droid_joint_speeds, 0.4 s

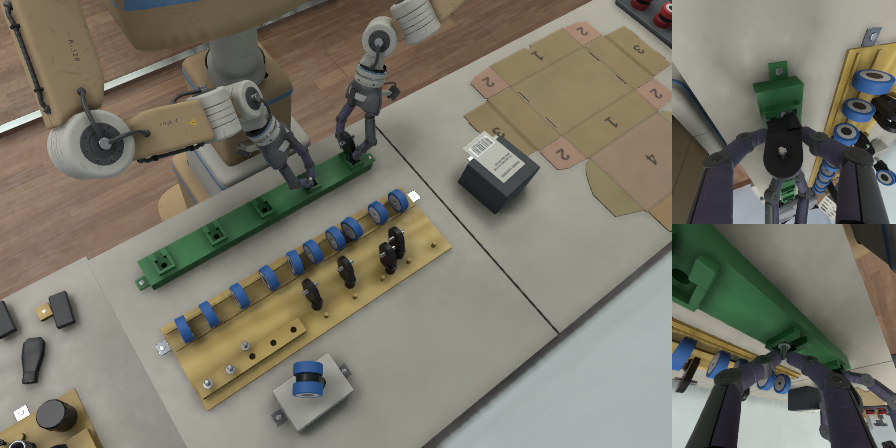R joints 51 18 -108 106 -18 -57 0, 290 -4 48, 40 40 -82, -71 71 0, 3, tips 0 -10 146, 0 10 146. L joints 59 37 -110 118 -27 -45 -43, 277 109 56, 27 -38 -88, 95 -1 30, 31, tips 0 25 144, 0 -23 145. Torso joints 599. Base. Camera 745 -360 942, -33 34 -88, 58 81 9

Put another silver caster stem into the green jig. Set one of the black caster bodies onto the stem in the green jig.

[0.00, 0.00, -0.03, -0.01, 0.05, 0.00, -0.02, 1.00, 0.000, 0.000, 0.000, 0.000, 0.000, 0.000, 0.04, 0.05, 0.02, 0.12, -0.03, -0.06, 0.03, 0.87, 0.000, 0.000, 0.000, 0.000, 0.000, 0.000, 0.000, 0.000, 0.000, 0.000]
